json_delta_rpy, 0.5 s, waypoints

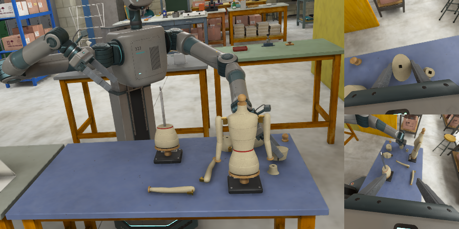R 453 -408 430, 43 52 -74, 77 -64 0, 108. L 856 122 50, 44 39 -81, 67 -75 0, 62. Base. Camera 1615 -989 759, -75 56 -36, 62 77 -10

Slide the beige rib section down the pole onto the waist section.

{"right": {"position": {"x": -0.4, "y": 0.1, "z": 0.2}, "rotation": {"roll": 0.0, "pitch": -0.1, "yaw": 0.1}}, "left": {"position": {"x": -59.0, "y": -52.7, "z": 142.8}, "rotation": {"roll": -0.1, "pitch": 0.3, "yaw": -34.2}, "grip": 0.40}, "base": {"forward": 0.2, "left": 0.2, "turn_left": 0.0}}
